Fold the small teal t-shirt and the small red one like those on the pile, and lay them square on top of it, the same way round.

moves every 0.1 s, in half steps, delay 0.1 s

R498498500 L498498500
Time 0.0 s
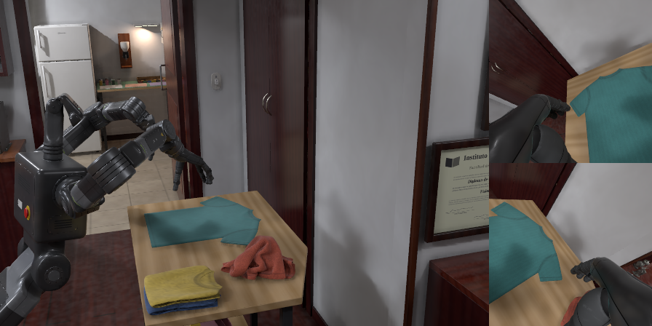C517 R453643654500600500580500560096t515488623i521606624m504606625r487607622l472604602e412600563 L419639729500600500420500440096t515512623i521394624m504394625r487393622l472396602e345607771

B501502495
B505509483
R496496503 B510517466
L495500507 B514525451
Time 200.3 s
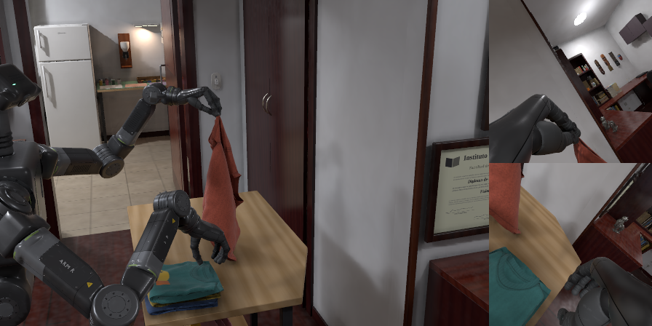C517 R472666564495599509587500550029t515525624i522569625m504569625r488569621l472571609e429652480 L475581662571567480432573506000t514455625i522450625m508448627r488453622l473451609e377627679

L483428506496502483500
L483428506496502485500
L485428506498502486500
L485428506498502484500
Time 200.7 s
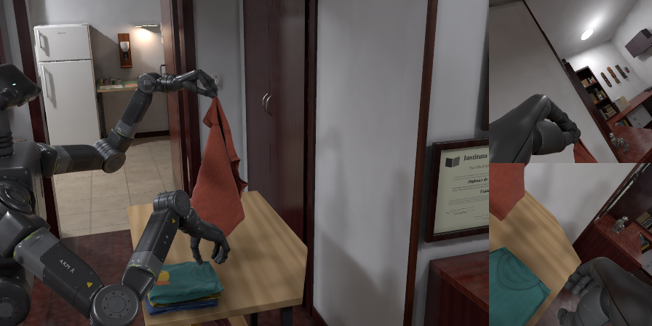C517 R472666564495599509587500550029t515525624i522569625m504569625r488569621l472571609e429652480 L473566663578559477441580505000t514455625i522450625m508448627r488453622l473451609e379621679

L485428506496500483500
L485432506496500485500
L490456503
L494482501500500496500
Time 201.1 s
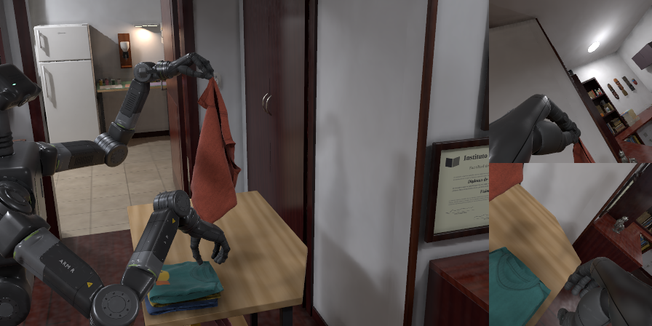C517 R472666564495599509587500550029t515525624i522569625m504569625r488569621l472571609e429652480 L470552665583550475450586504000t514455625i522450625m508448627r488453622l473451609e381616678

hold
hold
hold
hold
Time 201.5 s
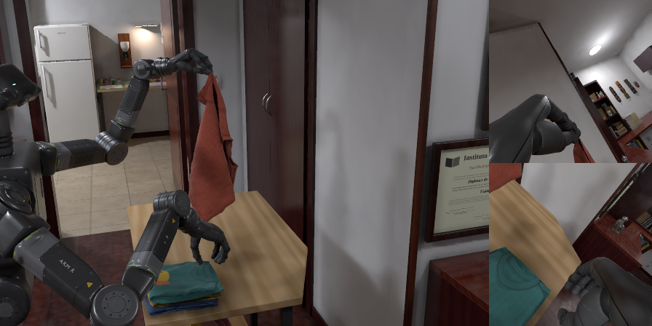C517 R472666564495599509587500550029t515525624i522569625m504569625r488569621l472571609e429652480 L470551665584549475450587504000t514455625i522450625m508448627r488453622l473451609e381617678

hold
L497496496
hold
hold
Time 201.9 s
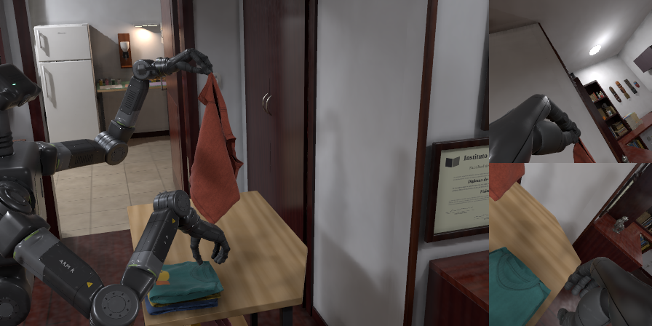C517 R472666564495599509587500550029t515525624i522569625m504569625r488569621l472571609e429652480 L470551665584549476450587504000t514455625i522450625m508448627r488453622l473451609e381617678

hold
hold
hold
hold
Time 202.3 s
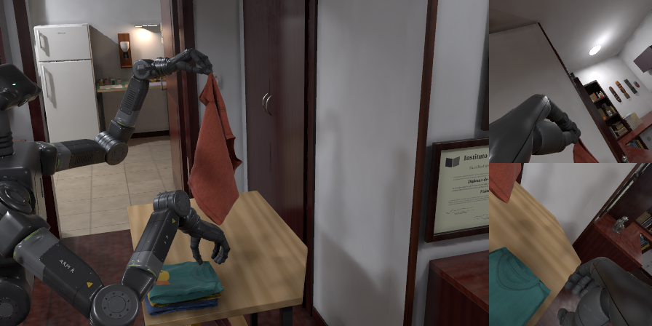C517 R472666564495599509587500550029t515525624i522569625m504569625r488569621l472571609e429652480 L470551665584549476450587504000t514455625i522450625m508448627r488453622l473451609e381617678

hold
hold
hold
hold
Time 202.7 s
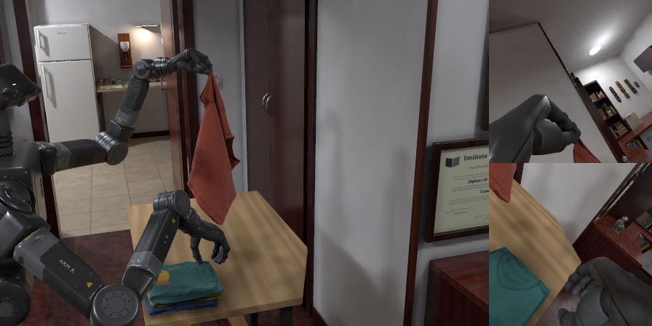C517 R472666564495599509587500550029t515525624i522569625m504569625r488569621l472571609e429652480 L470551665584549476450587504000t514455625i522450625m508448627r488453622l473451609e381617678

hold
hold
hold
hold
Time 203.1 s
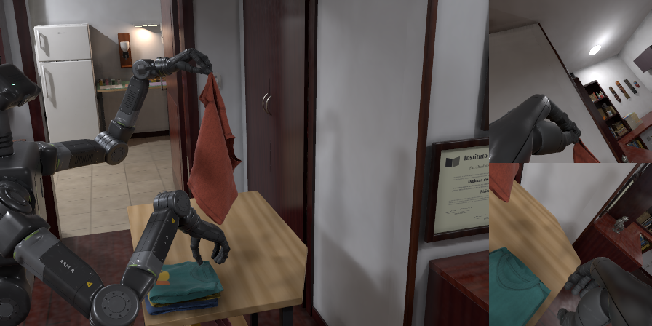C517 R472666564495599509587500550029t515525624i522569625m504569625r488569621l472571609e429652480 L470551665584549476450587504000t514455625i522450625m508448627r488453622l473451609e381617678

hold
hold
hold
hold
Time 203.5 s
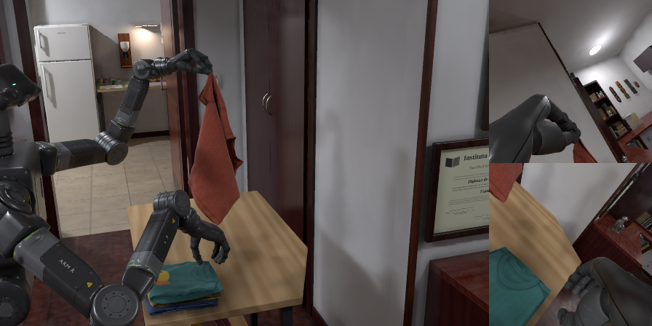C517 R472666564495599509587500550029t515525624i522569625m504569625r488569621l472571609e429652480 L470551665584549476450587504000t514455625i522450625m508448627r488453622l473451609e381617678

hold
hold
hold
hold
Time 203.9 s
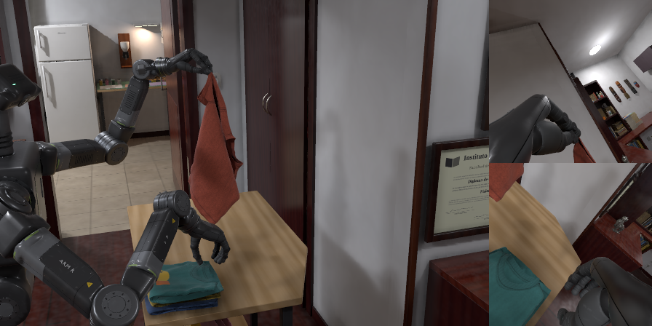C517 R472666564495599509587500550029t515525624i522569625m504569625r488569621l472571609e429652480 L470551665584549476450587504000t514455625i522450625m508448627r488453622l473451609e381617678

hold
hold
hold
hold
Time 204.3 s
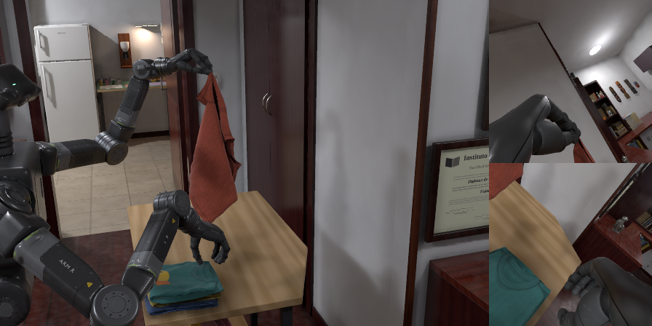C517 R472666564495599509587500550029t515525624i522569625m504569625r488569621l472571609e429652480 L470551665584549476450587504000t514455625i522450625m508448627r488453622l473451609e381617678

hold
hold
hold
hold
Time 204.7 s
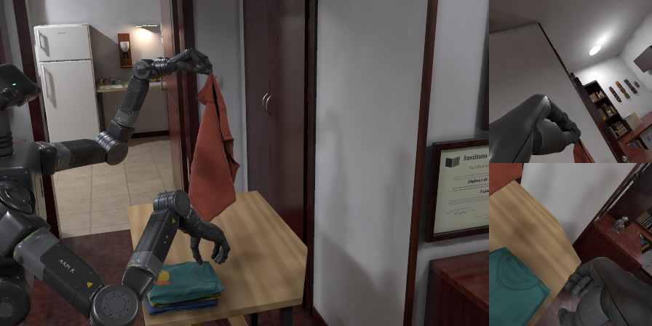C517 R472666564495599509587500550029t515525624i522569625m504569625r488569621l472571609e429652480 L470551665584549476450587504000t514455625i522450625m508448627r488453622l473451609e381617678

B500501500
B500505500
B500513499
B501522498
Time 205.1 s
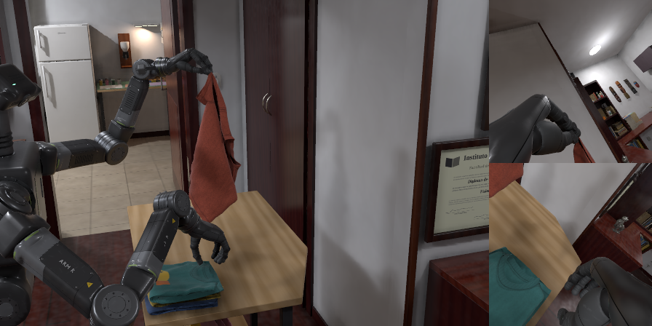C517 R471666565495599509587500550029t515525624i522569625m504569625r488569621l472571609e428652483 L470551665584549476450587505000t514455625i522450625m508448627r488453622l473451609e380617680

B501530498
B501538498
B501545498
B502551497
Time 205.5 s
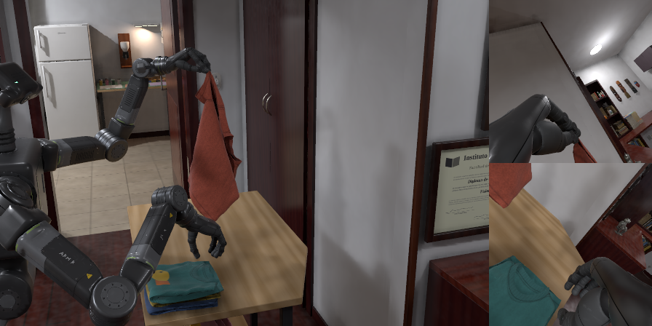C517 R468666578495599509587500549029t515525624i522569625m504569625r488569621l472571609e423652497 L467551678583549475450587505000t514455625i522450625m508448627r488453622l473451609e377617695

B502555497
B502559496
B502562496
B502564496
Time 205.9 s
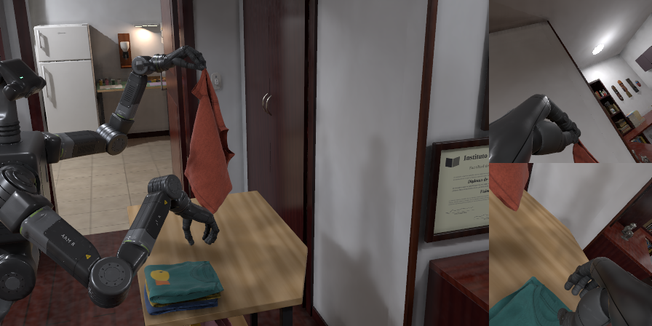C517 R461666601495599509588500548029t515525624i522569625m504569625r488569621l472571609e416652521 L461551701583549474450587505000t514455625i522450625m508448627r488453622l473451609e372617719

B502564497
B502564497
B502560497
B502557496
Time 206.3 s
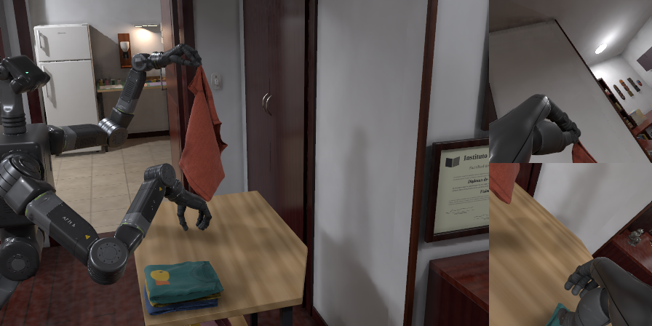C517 R454666627495599509588500547029t515525624i522569625m504569625r488569621l472571609e408652546 L455551727583549473451587506000t514455625i522450625m508448627r488453622l473451609e366617745

B502553497
B501547497
B501541498
B501533498
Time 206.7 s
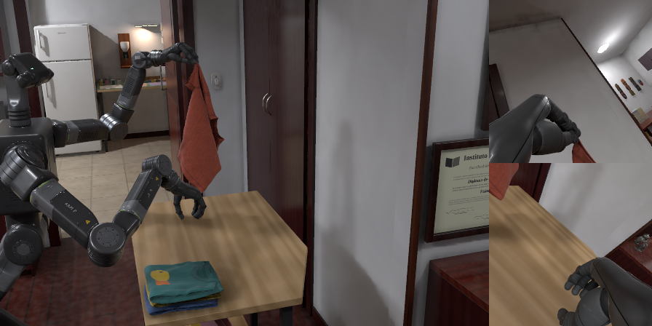C517 R449666647495599509589500547029t515525624i522569625m504569625r488569621l472571609e403652566 L451551748583549472451587506000t514455625i522450625m508448627r488453622l473451609e362616765

B501525499
B500516499
B500508499
hold
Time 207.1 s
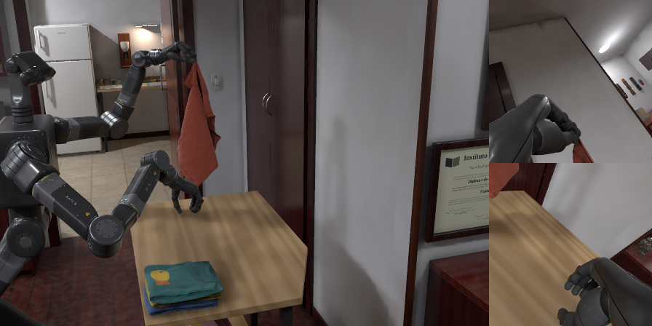C517 R447666656495599509589500546029t515525624i522569625m504569625r488569621l472571609e400652573 L449551756583549472451587506000t514455625i522450625m508448627r488453622l473451609e361616773

hold
hold
hold
R498498502 L496498502
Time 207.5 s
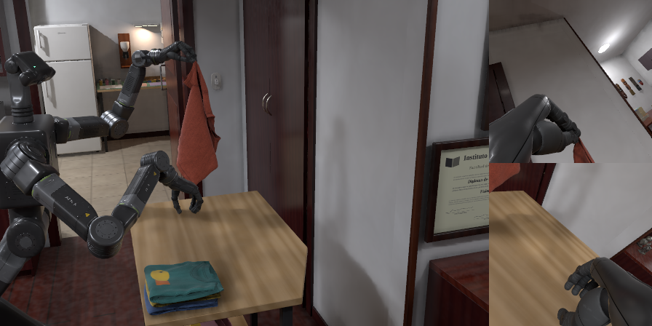C517 R447666655495599509589500546029t515525624i522569625m504569625r488569621l472571609e401652573 L449551755582549472451587507000t514455625i522450625m508448627r488453622l473451609e361617773

hold
hold
hold
hold
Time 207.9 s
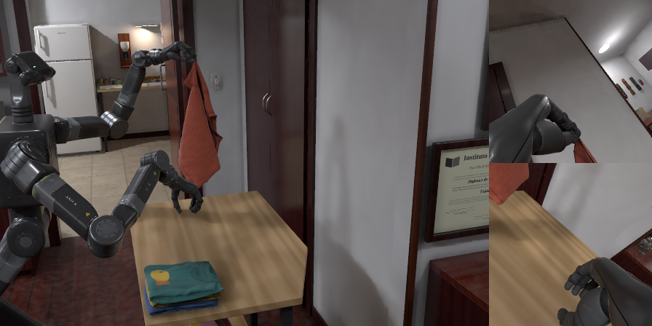C517 R447666655495599509589500546029t515525624i522569625m504569625r488569621l472571609e400652573 L449551756583549472451587506000t514455625i522450625m508448627r488453622l473451609e361617773

hold
hold
hold
hold
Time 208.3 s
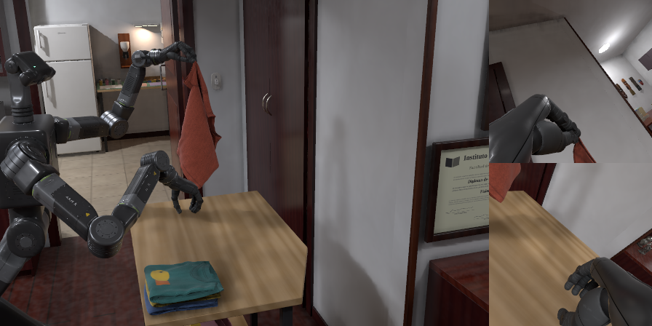C517 R447666655495599509589500546029t515525624i522569625m504569625r488569621l472571609e400652573 L449551756583549472451587506000t514455625i522450625m508448627r488453622l473451609e361617773

hold
hold
hold
hold
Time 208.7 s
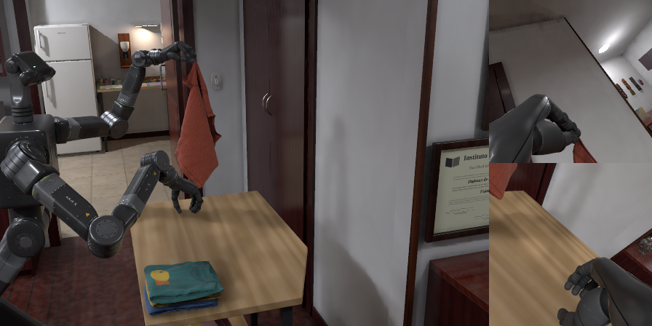C517 R447666655495599509589500546029t515525624i522569625m504569625r488569621l472571609e400652573 L449551756583549472451587506000t514455625i522450625m508448627r488453622l473451609e361617773

hold
hold
hold
hold
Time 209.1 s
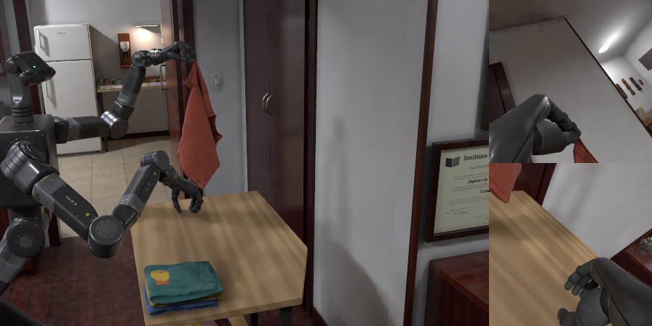C517 R447666655495599509589500546029t515525624i522569625m504569625r488569621l472571609e400652573 L449551756583549472451587506000t514455625i522450625m508448627r488453622l473451609e361617773

hold
hold
hold
hold
